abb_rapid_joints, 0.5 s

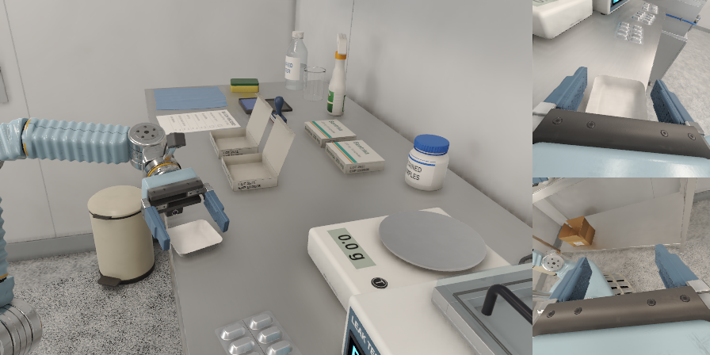R joints -22 -11 -41 88 34 93 109, 389 -302 937, 30 82 -50, 85 -46 -26, 94. L joints 14 -25 -22 108 47 63 93, 385 394 933, 83 -46 -31, -48 -88 0, 94. Torso joints 252. Camera 790 -110 1363, -42 78 -46, 87 49 2
T_ROB_R: MoveAbsJ [-22.3,-10.7,-40.9,88.2,34.3,92.6,108.9], vmax, fine, tool0;
T_ROB_R: g_MoveTo 94.0;
T_ROB_L: MoveAbsJ [13.6,-25.1,-22.0,107.5,47.0,62.9,92.8], vmax, fine, tool0;
T_ROB_L: g_MoveTo 94.0;
Set_torso [251.6];

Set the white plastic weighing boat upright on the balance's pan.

T_ROB_L: MoveAbsJ [13.3,-24.8,-22.5,109.5,47.9,61.5,90.9], vmax, fine, tool0;
